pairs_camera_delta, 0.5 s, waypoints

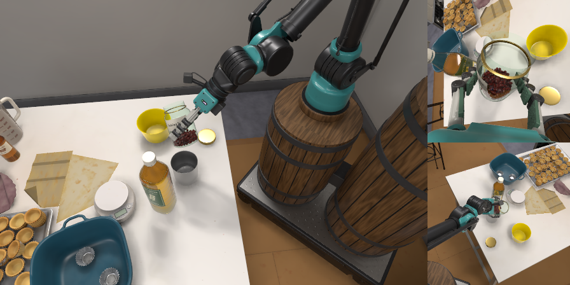R -98 -39 842, -63 61 49, 28 -41 87, 76. Camera 864, 0 -59 -81

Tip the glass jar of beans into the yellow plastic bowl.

position x=-56 y=-2 z=+28 rotation rx=-15.7 ry=+8.2 rz=-2.3 grip=-9
